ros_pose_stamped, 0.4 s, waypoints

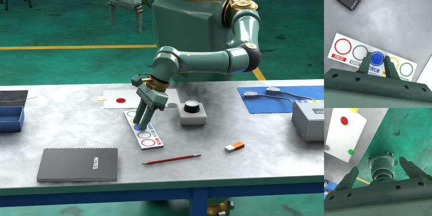R 462 -39 200, 0 0 -100, 0 -100 0, 110. L 722 256 24, 37 -18 -91, -43 -90 0, 34. Camera 1820 1204 839, -70 -55 -46, -63 78 3
right_pose: {position: {x: 0.4622, y: -0.0393, z: 0.2003}, orientation: {x: 1.000, y: 0.001, z: -0.001, w: 0.000}}
right_gripper: {position: 0.1100}
left_pose: {position: {x: 0.7219, y: 0.2563, z: 0.0239}, orientation: {x: 0.953, y: -0.218, z: 0.204, w: 0.048}}
left_gripper: {position: 0.0343}

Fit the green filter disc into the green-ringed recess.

right_pose: {position: {x: 0.4619, y: -0.0387, z: 0.2002}, orientation: {x: 1.000, y: 0.000, z: 0.000, w: 0.000}}
left_pose: {position: {x: 0.7223, y: 0.2572, z: 0.0301}, orientation: {x: 0.954, y: -0.216, z: 0.201, w: 0.051}}
left_gripper: {position: 0.0342}
